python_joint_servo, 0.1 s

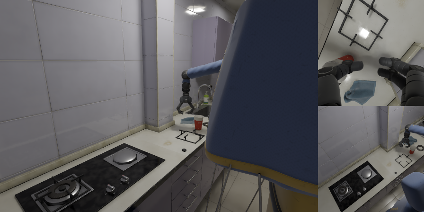R joints 91 88 -106 89 -74 0 74, 541 -833 169, 0 0 -100, 95 30 0, 35, tips 0 -30 159, 15 28 160, -15 28 160. Torso joints 909. Base. Camera 72 656 637, 43 -87 -25, -90 -44 -1
arm.servo_j([1.581, 1.532, -1.851, 1.548, -1.297, 0.003, 1.284])
arm.gripper.move(0.035)
arm.move_thumb(0.000, -0.030, 0.159)
arm.move_index(0.015, 0.028, 0.160)
arm.move_middle(-0.015, 0.028, 0.160)
torso.move(0.909)
base.move(0.000, 0.000, 0.000)

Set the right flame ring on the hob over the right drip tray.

arm.servo_j([1.564, 1.550, -1.827, 1.453, -1.305, 0.020, 1.270])
arm.gripper.move(0.036)
arm.move_thumb(0.000, -0.031, 0.159)
